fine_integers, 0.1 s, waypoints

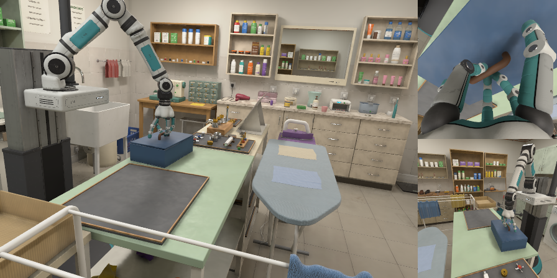R 458 263 124, 1 0 -100, 100 -10 1, 8, tips 0 -12 146, 89 -29 145, 7 10 145, -7 10 145, -90 -29 144. Base. Camera 1084 -1067 519, -26 93 -27, 95 29 7
45819,26344,12405,23235,21098,92,800,0,-1215,14580,8910,-2864,14499,680,989,14538,-654,989,14530,-8956,-2893,14446,0,0,0

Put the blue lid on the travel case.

45852,26377,12324,23296,21160,83,1305,0,1641,12409,8889,-2864,14506,-245,-1385,12839,296,-1296,12834,-8923,-2872,14462,-1,-56,3
